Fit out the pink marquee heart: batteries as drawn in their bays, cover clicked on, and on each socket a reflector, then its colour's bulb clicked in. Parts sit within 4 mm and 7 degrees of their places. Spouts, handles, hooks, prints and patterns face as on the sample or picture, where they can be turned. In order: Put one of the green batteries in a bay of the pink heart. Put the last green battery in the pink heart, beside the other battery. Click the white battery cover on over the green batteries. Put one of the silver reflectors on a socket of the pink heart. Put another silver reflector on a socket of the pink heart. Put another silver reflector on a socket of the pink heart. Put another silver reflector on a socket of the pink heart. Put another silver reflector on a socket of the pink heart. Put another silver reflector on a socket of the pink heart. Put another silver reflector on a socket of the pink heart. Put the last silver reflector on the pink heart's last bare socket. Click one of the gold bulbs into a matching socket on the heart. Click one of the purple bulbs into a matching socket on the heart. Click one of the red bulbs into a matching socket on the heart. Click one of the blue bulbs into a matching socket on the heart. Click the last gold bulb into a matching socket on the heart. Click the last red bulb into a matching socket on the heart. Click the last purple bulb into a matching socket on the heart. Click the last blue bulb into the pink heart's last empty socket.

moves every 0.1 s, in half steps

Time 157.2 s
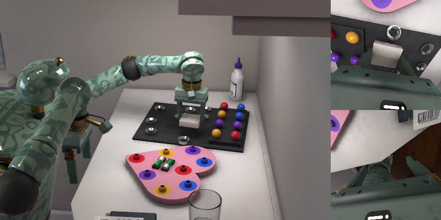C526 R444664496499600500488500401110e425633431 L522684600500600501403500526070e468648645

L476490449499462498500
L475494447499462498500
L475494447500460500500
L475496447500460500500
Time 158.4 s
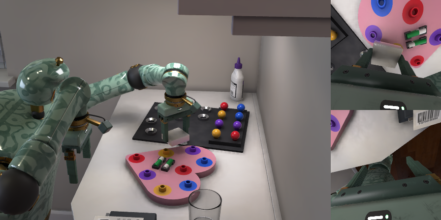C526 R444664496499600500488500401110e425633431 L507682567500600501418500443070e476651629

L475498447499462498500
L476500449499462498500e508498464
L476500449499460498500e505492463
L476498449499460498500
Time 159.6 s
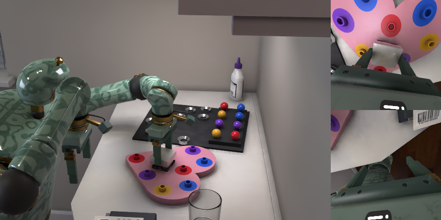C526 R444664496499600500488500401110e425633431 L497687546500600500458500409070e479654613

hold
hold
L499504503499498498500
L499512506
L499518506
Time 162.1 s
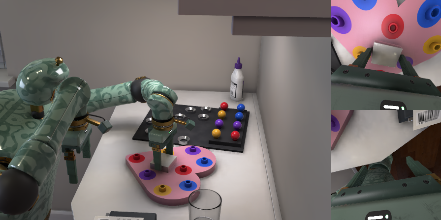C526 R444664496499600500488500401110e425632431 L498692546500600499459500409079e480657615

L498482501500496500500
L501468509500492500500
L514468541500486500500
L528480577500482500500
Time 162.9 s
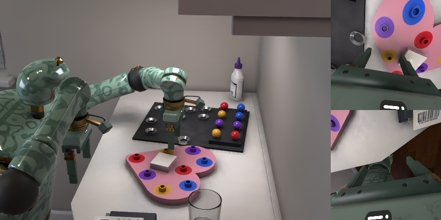C526 R444664496499600500488500401110e425633431 L508686570500600499477499403079e475654632

L539502601501480502500
L535506594502482499500
L522518564502486499500
L512530530502490499500
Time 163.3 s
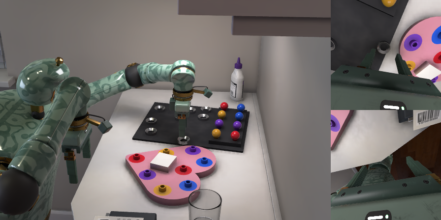C526 R443664496499600500488500401110e425633431 L515688589500600500490500401057e471655643

L504524507500494500500
hold
L498498501
hold
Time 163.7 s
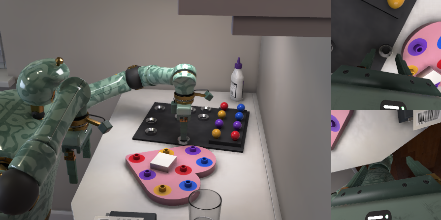C526 R444664496499600500488500401110e425633431 L516691590500600499492499400057e471657644

L498502501
L497516499502500499500
L497530499
L497530499
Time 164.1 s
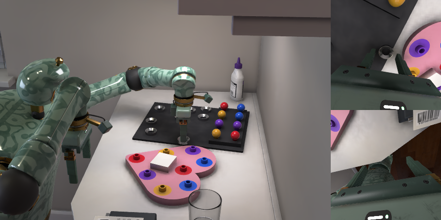C526 R444664496499600500488500401110e425633431 L516695590500600500492500400057e471659645

L500522500
hold
L498502501
hold
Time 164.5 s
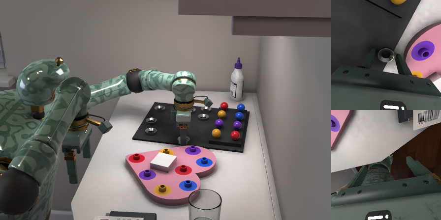C526 R444664496499600500488500401110e425633431 L516698590500600500493500400057e471661645

L497498499500500500484
hold
hold
hold
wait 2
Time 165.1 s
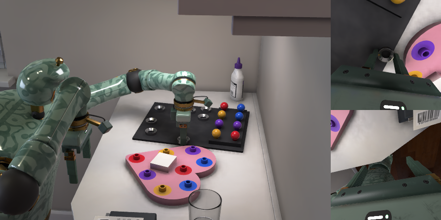C526 R444664496499600500488500401110e425633431 L516697590500600500493500400044e471661645

L499482498
L496464493500498500500
L483448470500490500500
L471444447500482500500
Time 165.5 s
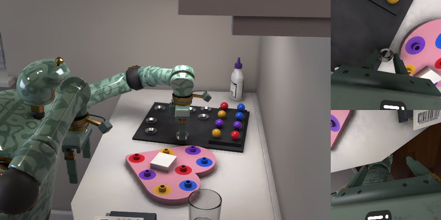C526 R444664496499600500488500401110e425633431 L514690586500600500497500400044e472657643

L459452426500478500500
L453466413500476500500
L452480407499476498500
L451490406499476498500
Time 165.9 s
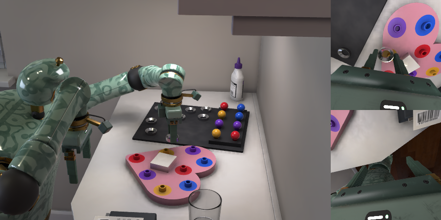C526 R444664496499600500488500401110e425633431 L504684568501600500514500401044e475653632

L449496407500476500500e515492435
L448498405500476500500e512488430
L448498405499476498500
L451500406499476498500
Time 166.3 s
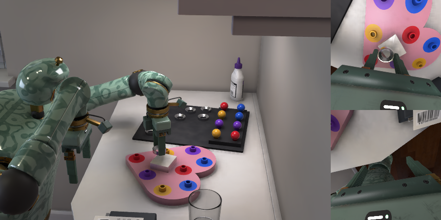C526 R444664496499600500488500401110e425632431 L493683548501600501532501405044e478652617

L453502409497476499500
L455508415498478501500e501500428
L469520444
L485530474499496498500
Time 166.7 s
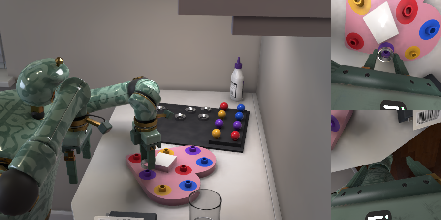C526 R443664496499600500488500401110e425633431 L485686533500600501543501410044e479652603

L497522495
hold
L498500501
hold
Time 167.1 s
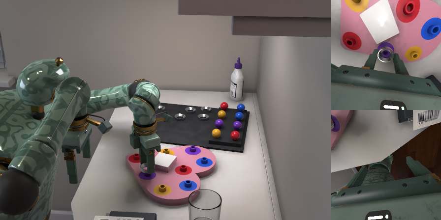C526 R444664496499600500488500401110e425633431 L485688533501600500543500410044e479655603

hold
L498504501
L496510500499500503500
L497520502
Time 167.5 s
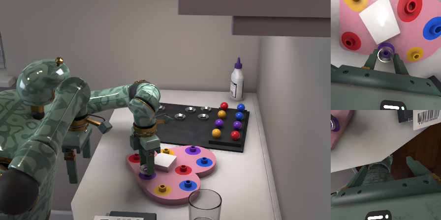C526 R444664496499600500488500401110e425633431 L485690533499600500543500410044e480656603

L498524501
L500520500
L500514500
L498506501
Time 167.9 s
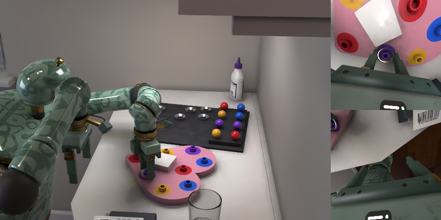C526 R443664496499600500488500401110e425633431 L485694533499600500543500410044e480659603

hold
hold
L498504501500500500510
L498504501500500500508
hold
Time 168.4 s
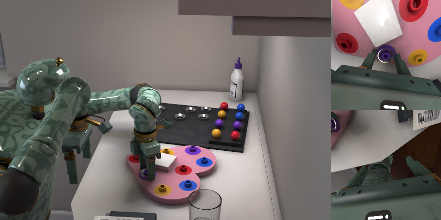C526 R444664496499600500488500401110e425633431 L485694533499600500543500410052e480659603

hold
L498488501
L498470504500504500500
L499460527500508500500
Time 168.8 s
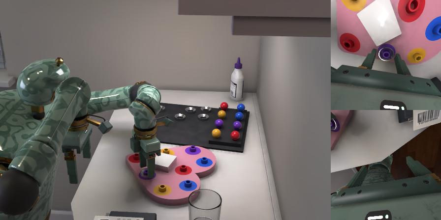C526 R444664496499600500488500401110e425633431 L485691534499600500541500409052e480657603

L499462565500510500500
L500474595500512500500
L500486610500514500500
L497494614501514502500
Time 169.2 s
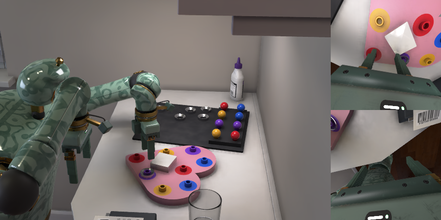C526 R444664496499600500488500401110e425633431 L485686554500600500533500406052e478654620

L498498615501514502500e474508607
L498500615501514502505
L498500615501514502500
L498500615501514502500
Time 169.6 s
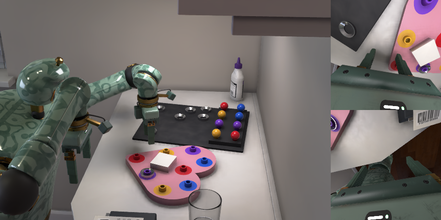C526 R444664496499600500488500401110e425633431 L486686578500600500523500403057e471655642

L498498615501514502500
L498500615501514502500
L499502613500514500500
L499512591500512500500
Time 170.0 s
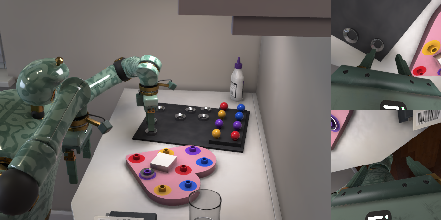C526 R444664496499600500488500401110e425633431 L486687601500600499514499401057e458656662

L499528553503510501500
L500530522503506501500
hold
hold
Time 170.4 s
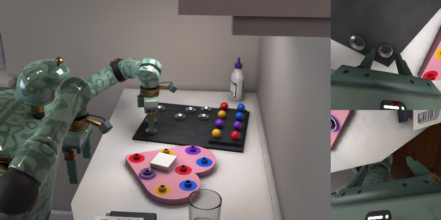C526 R444664496499600500488500401110e425633431 L486691606499600500510500400057e453659667

L498498501
hold
L498508501
L501524502
L502530503499500498500
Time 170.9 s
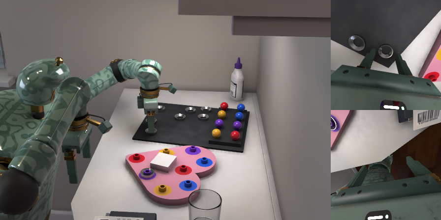C526 R444664496499600500488500401110e425633431 L486693606500600500510500400057e453660667

L499526503
L498514501
hold
hold
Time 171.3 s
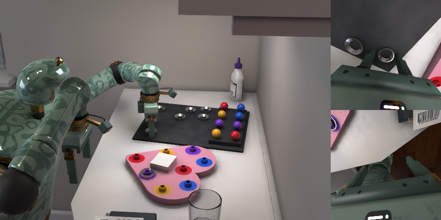C526 R444664496499600500488500401110e425633431 L487697606500600500510500401057e453662668

L500500500500500500484
hold
hold
hold
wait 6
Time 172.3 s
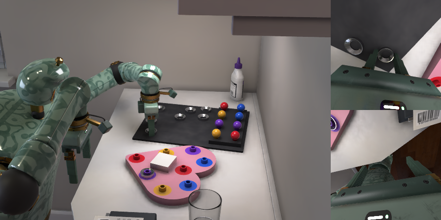C526 R444664496499600500488500401110e425633431 L487697606500600500510500401043e453662668

L501482497
L502462489
L514444462
L525442436
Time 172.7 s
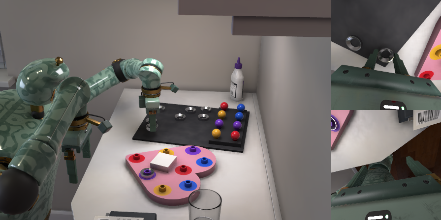C526 R443664496499600500488500401110e425633431 L489689601500600500510500400043e456658665

L535454411
L540470400502500499500
L542482396
L543490393
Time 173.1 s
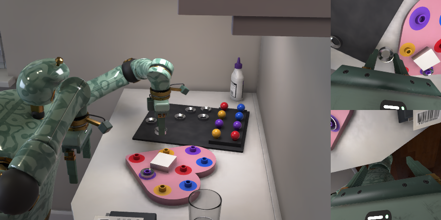C526 R444664496499600500488500401110e425633431 L497683580500600501510501400043e468651646

L543496393
L543498393
L543498393
L543498393
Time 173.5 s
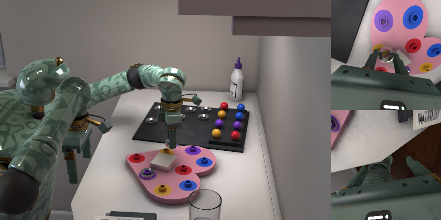C526 R444664496499600500488500401110e425632431 L506683557499600501510501400043e476648624

L543500393
L540506400498500497500
L528520432
L514530467
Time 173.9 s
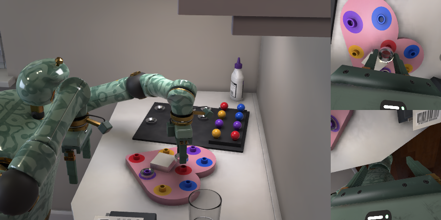C526 R444664496499600500488500401110e425632431 L512686540499600500510501401043e477648602

L506524491
hold
hold
hold
hold
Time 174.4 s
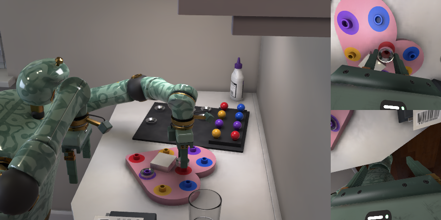C526 R444664496499600500488500401110e425633431 L513688539500600500510500401043e478650602

hold
L502506499
L503514498e506516494
L503522498
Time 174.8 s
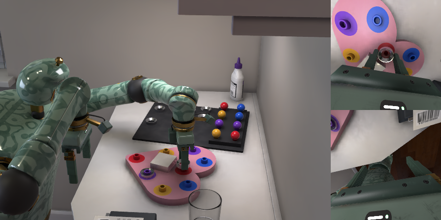C526 R444664496499600500488500401110e425633431 L513690539500600500510500400043e478651601

L500526500502500499500
L498520501
L498514501
L500506500
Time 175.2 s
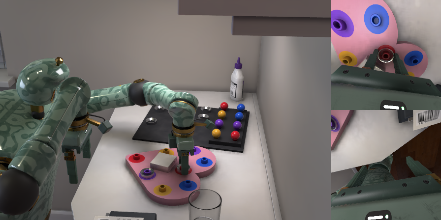C526 R444664496499600500488500401110e425633431 L513694539500600500510500400043e479655602

hold
hold
L500502500500500500508
hold
hold
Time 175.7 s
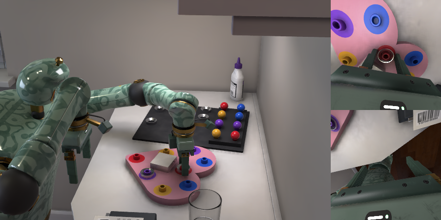C526 R444664496499600500488500401110e425633431 L513695539500600500510500400051e479655602

hold
L498494501
L498480501500502500500
L495464508
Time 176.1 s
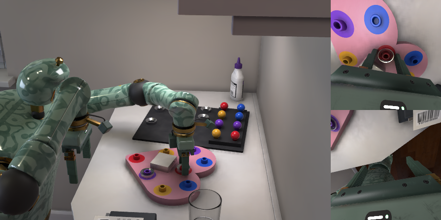C526 R444664496499600500488500401110e425633431 L513693539500600500510500400051e479654602

L485458536500504500500
L475462568500504500500
L470476593500506500500
L465490604501506502500
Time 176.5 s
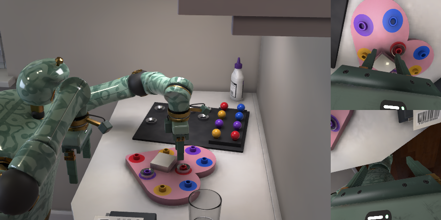C526 R444664496499600500488500401110e425633431 L510686551501600500506500400051e478650615

L464498607499506503500
L464500607499504503506
L463500608501504502500e468512602
L463500608501506502500
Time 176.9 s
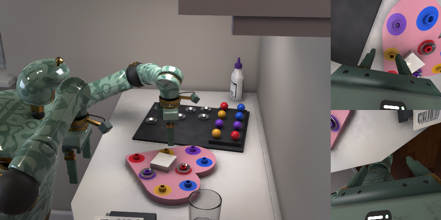C526 R444664496499600500488500401110e425633431 L503686573501600500503500400057e473651637

L464500607501506502500
L464500607501506502500
L463500605501506502500
L463500605
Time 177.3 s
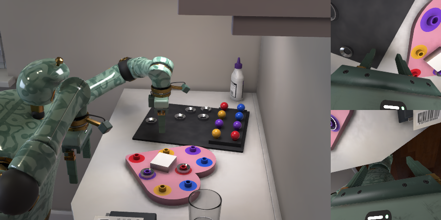C526 R444664496499600500488500401110e425633431 L496686596501600500498500400057e462653657

L464500607499504503500
L464500607499506503500
L463502605501506502500
L467506596501506502500
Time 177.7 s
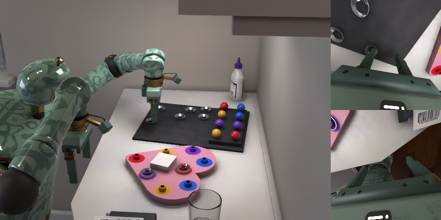C526 R444664496499600500488500401110e425633431 L489686618501600500495500400057e446656672

L478520565
L490532533
L495524510503502501500
L498508504
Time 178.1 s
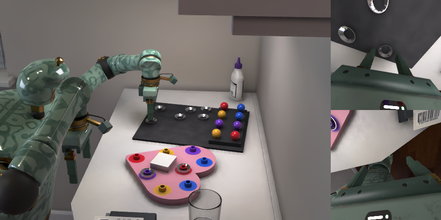C526 R444664496499600500488500401110e425633431 L487691627500600500493500400057e439660677

hold
hold
L499518498
L497534499497500499500
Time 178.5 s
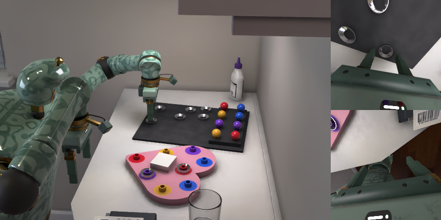C526 R444664496499600500488500401110e425633431 L487692627500600501492501400057e439660677

L498534501
L499520503
L500510500
hold
